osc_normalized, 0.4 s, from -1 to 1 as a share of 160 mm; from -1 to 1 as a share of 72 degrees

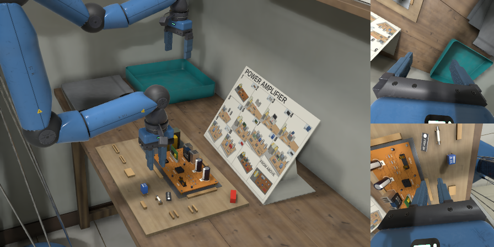R 435 -194 80, 1 0 -100, -100 -1 -1, 28. L 680 187 276, 0 0 -100, -29 96 0, 94. Base. Camera -13 -1243 870, 40 77 -49, 90 -44 4

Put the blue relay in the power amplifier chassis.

[-0.302, -0.237, -0.047, 0.000, 0.000, 0.000, 0.41, 0.000, 0.000, 0.000, 0.000, 0.000, 0.000, -1.00, 0.000, 0.000, 0.000]
